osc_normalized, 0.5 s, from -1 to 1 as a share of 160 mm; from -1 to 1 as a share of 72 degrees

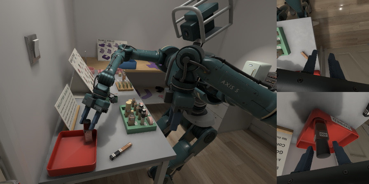R 576 124 900, 41 36 -84, -66 76 0, 48. L 310 331 1034, 0 0 -100, 35 94 0, 28. Base. Camera 551 634 1305, -31 -85 -43, -95 29 11

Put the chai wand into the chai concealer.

[0.008, -0.081, 0.330, -0.001, 0.004, -0.061, 0.13, 0.000, 0.000, 0.000, 0.000, 0.000, 0.000, 0.49, 0.000, 0.000, 0.000]
